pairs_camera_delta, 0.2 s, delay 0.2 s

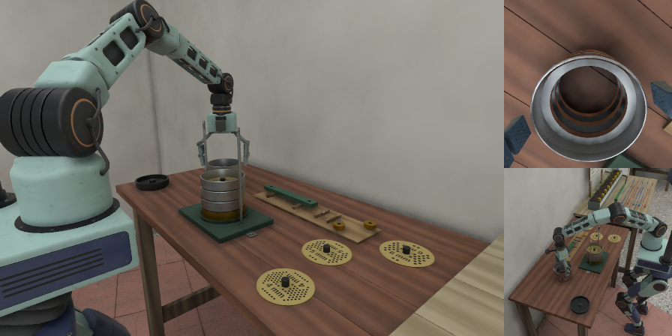R -98 -11 1111, 2 96 27, 100 -1 -5, 138. Base. Camera 373, -2 -96 -27

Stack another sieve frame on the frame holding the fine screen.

position x=+0 y=+0 z=+0 grip=-47 | base forward=+0 left=+0 turn_left=+0.0
